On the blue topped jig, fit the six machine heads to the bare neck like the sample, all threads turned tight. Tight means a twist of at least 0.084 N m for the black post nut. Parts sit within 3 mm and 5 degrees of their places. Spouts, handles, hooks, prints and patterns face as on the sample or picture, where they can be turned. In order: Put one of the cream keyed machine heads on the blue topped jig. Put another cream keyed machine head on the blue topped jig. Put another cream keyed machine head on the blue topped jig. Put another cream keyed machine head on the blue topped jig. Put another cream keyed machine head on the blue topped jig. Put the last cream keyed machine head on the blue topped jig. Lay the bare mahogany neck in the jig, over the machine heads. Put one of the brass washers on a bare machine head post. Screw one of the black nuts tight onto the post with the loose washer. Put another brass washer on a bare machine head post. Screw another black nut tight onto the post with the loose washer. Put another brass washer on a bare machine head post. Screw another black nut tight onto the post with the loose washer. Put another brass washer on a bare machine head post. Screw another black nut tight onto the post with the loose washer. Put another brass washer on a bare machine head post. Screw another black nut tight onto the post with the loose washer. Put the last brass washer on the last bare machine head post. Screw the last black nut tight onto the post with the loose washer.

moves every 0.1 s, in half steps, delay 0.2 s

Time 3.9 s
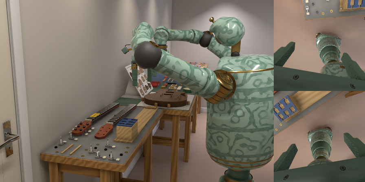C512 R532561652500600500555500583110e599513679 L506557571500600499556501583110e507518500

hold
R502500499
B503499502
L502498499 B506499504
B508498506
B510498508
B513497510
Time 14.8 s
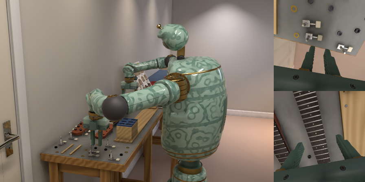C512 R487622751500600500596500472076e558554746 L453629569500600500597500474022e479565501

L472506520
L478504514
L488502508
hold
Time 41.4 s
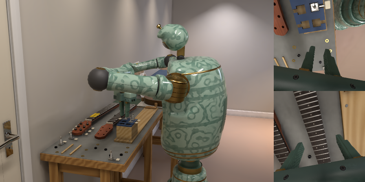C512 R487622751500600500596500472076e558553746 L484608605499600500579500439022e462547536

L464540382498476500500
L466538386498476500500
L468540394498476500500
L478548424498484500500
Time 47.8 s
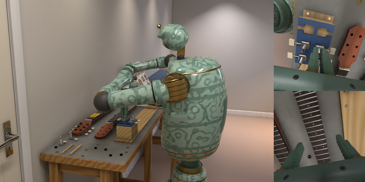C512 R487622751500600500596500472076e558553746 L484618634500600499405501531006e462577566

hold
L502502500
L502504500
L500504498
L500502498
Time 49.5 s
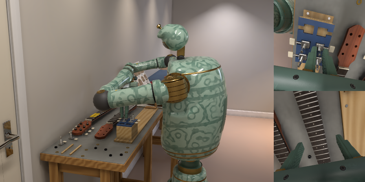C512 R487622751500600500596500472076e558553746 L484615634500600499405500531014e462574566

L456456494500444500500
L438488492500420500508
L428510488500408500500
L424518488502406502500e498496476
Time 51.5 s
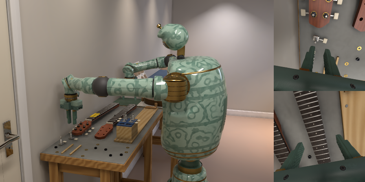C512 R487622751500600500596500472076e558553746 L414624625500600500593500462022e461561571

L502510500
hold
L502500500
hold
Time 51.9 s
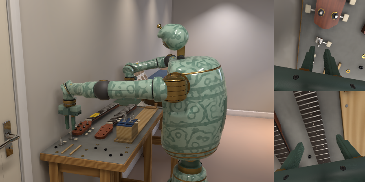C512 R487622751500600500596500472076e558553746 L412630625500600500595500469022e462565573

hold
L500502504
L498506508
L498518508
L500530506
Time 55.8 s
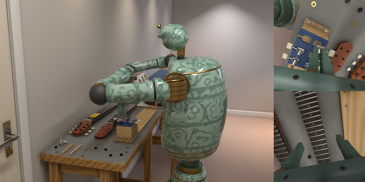C512 R487622751500600500596500472076e558553746 L480614625500600499400500509006e459566555

L500498500500500500500
hold
hold
L502504498
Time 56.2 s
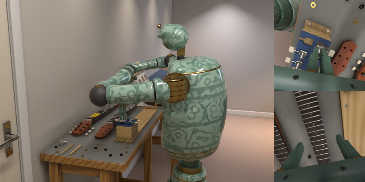C512 R487622751500600500596500472076e558553746 L481615625500600499401500514006e460567556

L502508500
L502512500
L500514500500498500500
L500510498
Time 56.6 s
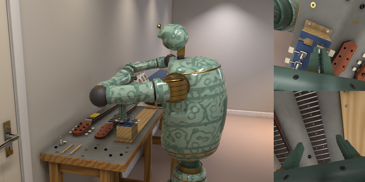C512 R487622751500600500596500472076e558553746 L481616625500600499401500514006e460568556

L500506498
hold
hold
hold
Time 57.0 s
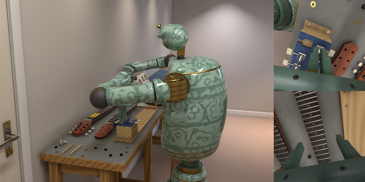C512 R487622751500600500596500472076e558553746 L481619625500600499401500513006e460570555

L502502500
L502506500
hold
hold
L500500500
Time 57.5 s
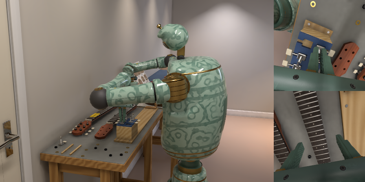C512 R487622751500600500596500472076e558553746 L481619625500600499401500513006e460571556

L500500500500500500510
L500500498500500500508
hold
hold
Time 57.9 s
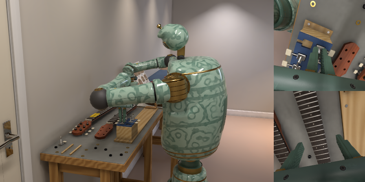C512 R487622751500600500596500472076e558553746 L481620625500600499401500513015e460571556

L502498500
L502490500
L502478500
L500460500
L498444500500498500500
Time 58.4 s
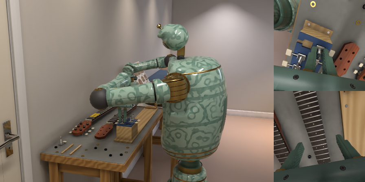C512 R487622751500600500596500472076e558553746 L481619625500600499401500513014e460570555

L490432496500484500500
L478432494500464500508
L458458488500436500500
L442488484500414500500
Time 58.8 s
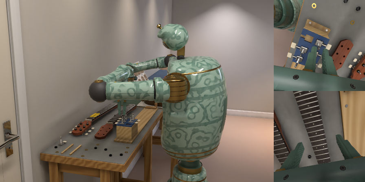C512 R487622751500600500596500472076e558553746 L480608624500600499400500508014e459560555

L436506482500404500500
L436514482500400500500
L436518482500400500500
L434518482500400502500
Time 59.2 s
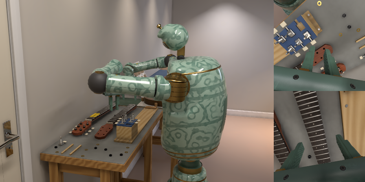C512 R487622751500600500596500472076e558553746 L469603622500600499413500450022e460551550

L434518480500400502500
L436518482500402502500
L436518482500402502500
L436518482500400500500
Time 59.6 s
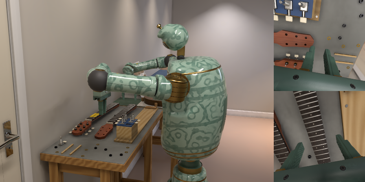C512 R487622751500600500596500472076e558553746 L454607618501600499473500404022e460549545

L436518482500400500500
L436518482500402502500
L436516482500402502500
L436516482500400502500
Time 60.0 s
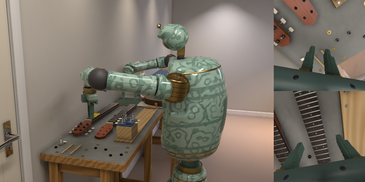C512 R487622751500600500596500472076e558553746 L440612614501600500548499412022e460547545

L436518482500400502500
L436518482500402502500e498500524
L438518482500402500500e498502530
L436518482500400500500e500508532
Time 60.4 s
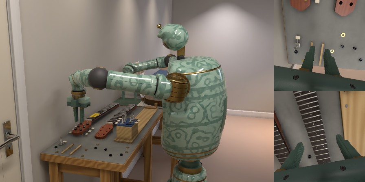C512 R487622751500600500596500472076e558553746 L425616610500600500595500470022e460547548

L438520482500402502500e498514538
L442522484500410502500e498528538
L456534488500432502500e498544530
L474550492500456502500
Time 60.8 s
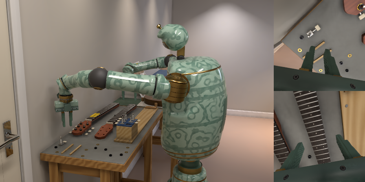C512 R487622751500600500596500472076e558553746 L411620607501600500590499544022e460549556

L488542494500478502500
L498526498
hold
L502502500
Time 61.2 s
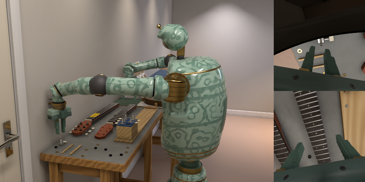C512 R487622751500600500596500472076e558553746 L404629605500600500567500574022e460558561

hold
hold
L500502504
L498508508
L498520508
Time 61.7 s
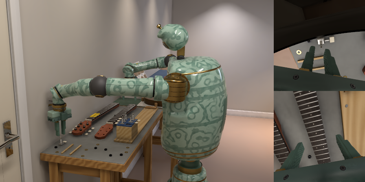C512 R487622751500600500596500472076e558553746 L404630605500600500567500574022e460559561

L500530506
L502534502
L502534500
L500526500
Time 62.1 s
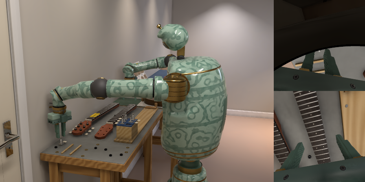C512 R487622751500600500596500472076e558553746 L403634606500600500568500574022e460562564

L500516500
L500506500
hold
hold
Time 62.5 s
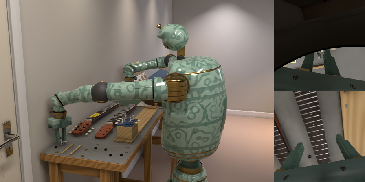C512 R487622751500600500596500472076e558553746 L403640607500600500568500574022e461566566

L502500498500500500478
hold
hold
L500498500
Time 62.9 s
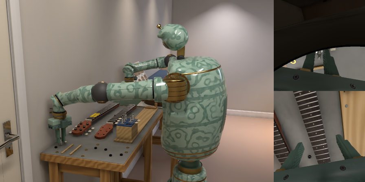C512 R487622751500600500596500472076e558553746 L403641607500600500568500574007e461566566

hold
hold
hold
L502490500
L502478500
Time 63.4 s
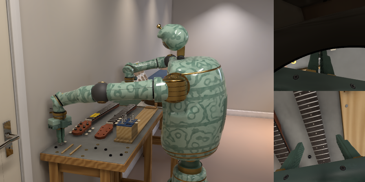C512 R487622751500600500596500472076e558553746 L403641607500600500568500574006e461566566

L504458500500502500500
L512440502500506500500
L542438508500520498500e496440456
L576444516500538498500e500430442
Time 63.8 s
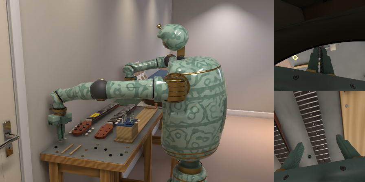C512 R487622751500600500596500472076e558553746 L404634607499600500568500573006e460563564

L598448520500550500500e502438442
L610452522500554498500e508444450
L614454522500558498500
L616454522500558498500
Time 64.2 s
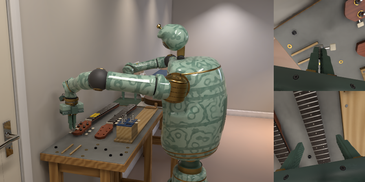C512 R487622751500600500596500472076e558553746 L421622610499600500587501550006e460549553

L614454522500558498500
L614454522498558498500
L616456522498558498500
L616456524500558498500
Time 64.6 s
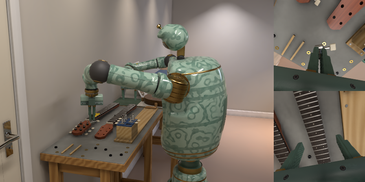C512 R487622751500600500596500472076e558553746 L446612614499600500600501508006e462540546

L614454524500558498500
L614456522500558498500
L608470522500554498500
L598490520498548498500
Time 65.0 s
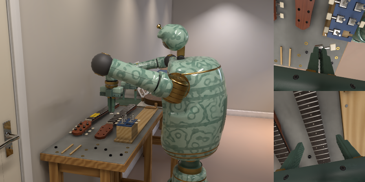C512 R487622751500600500596500472076e558553746 L471603619499600500594501465006e464533547

L568524514500534498500
L536554508500520498500
L516560502
L504552500
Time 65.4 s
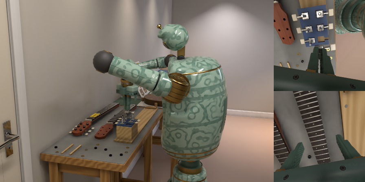C512 R487622751500600500596500472076e558553746 L488604622500600499579500439006e464531555

L502536500
L502522500
L500510500
L500502500
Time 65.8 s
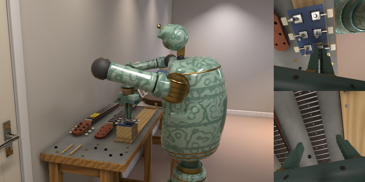C512 R487622751500600500596500472076e558553746 L489614622500600499578499437006e462539558

hold
hold
L500502498
L498508496
L498512496
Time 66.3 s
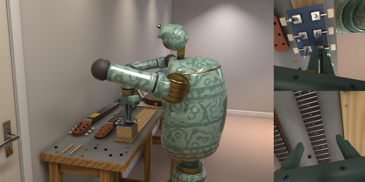C512 R487622751500600500596500472076e558553746 L489615623500600499578499437006e462540559

L500514496
L500512498502500502500
L500508498
L500504498500500500500
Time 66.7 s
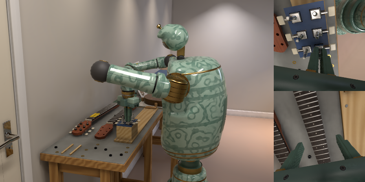C512 R487622751500600500596500472076e558553746 L489618622500600500578500437006e461542558

hold
hold
L502502500
L502504500
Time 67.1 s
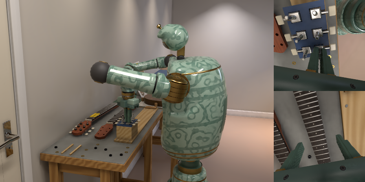C512 R487622751500600500596500472076e558553746 L489619622500600500578500437006e461543558

hold
L500502500
hold
L500500498500500500510
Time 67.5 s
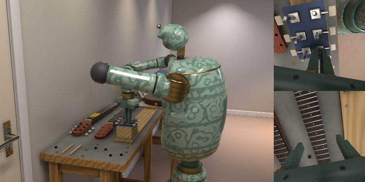C512 R487622751500600500596500472076e558553746 L489620622500600500578500437006e461543558

L500500498500500500508
hold
L502492500
L502480500
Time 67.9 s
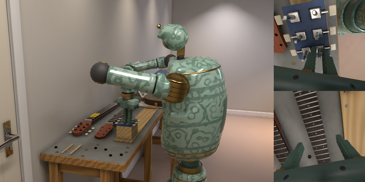C512 R487622751500600500596500472076e558553746 L489620622500600500578500437014e461543558

L502464500
L500450502
L490440520500496500500
L480442540500490500500
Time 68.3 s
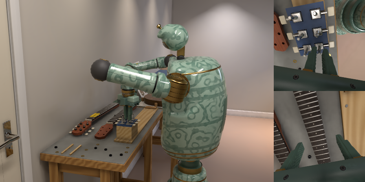C512 R487622751500600500596500472076e558553746 L489614622500600500578500437014e462540557

L466466568500484500500
L454492588500480500540
L448512598500478500540
L448524600500478500533
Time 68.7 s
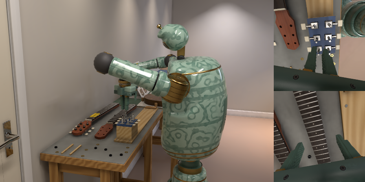C512 R487622751500600500596500472076e558553746 L483605633500600500583500444019e464533563

L450540596502478500500
R502500500 L452554590502478502500
R500508498 L456564584502480502500
R500518498 L460566578502482502500
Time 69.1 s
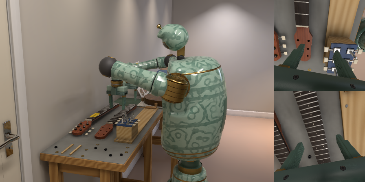C512 R487622751500600500596500472076e558553746 L472611655501600499591499459068e467540582

R500530500 L468562560502486502500
R500540500 L478556540500490502500
R500534498 L488542520
R500522498 L496528506
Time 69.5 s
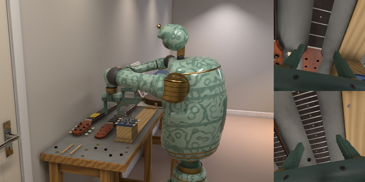C512 R486628751500600500596500472076e557554746 L464625670501600499595499470068e474554599

R502510498 L498514500502500502500
hold
hold
hold
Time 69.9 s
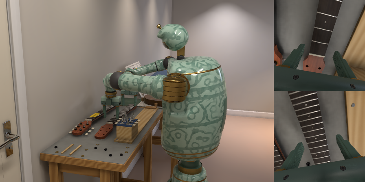C512 R486632751500600500596500472076e556556746 L463630672500600500596499471068e477560602

R498504500 L502504498
R496512500 L500512498
R494524502 L500522500
R494532504500498502500 L500528500
R496534502 L500530498
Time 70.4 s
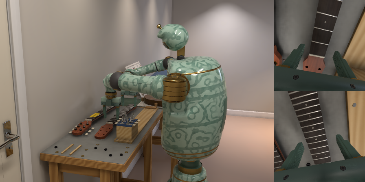C512 R486634751500600500596500472076e555557746 L463631672500600500596500471068e477561602

R498532500 L502528498
R500524500 L502522500
R502514500 L500514500
R500506500
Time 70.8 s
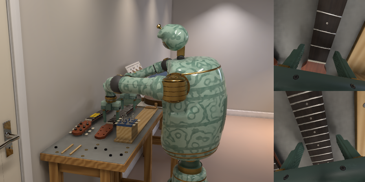C512 R485641751500600500596500472076e553559746 L463638672500600500596500471068e478565603

hold
hold
R502498498500500500460 L500498500500500502460
R502498498500500500460 L502498500500500502460
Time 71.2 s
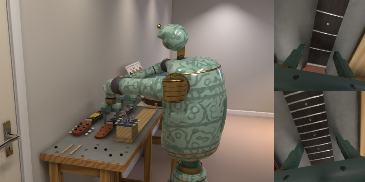C512 R485643751500600500596500472076e552560745 L463639672500600500596500471068e478566603

R502498500500500500460 L502500500500500500460
R502498500500500500490 L500500500500500500490
R500498500500500500490 L500500500500500500490
R500498498500500500490 L500500498500500500490
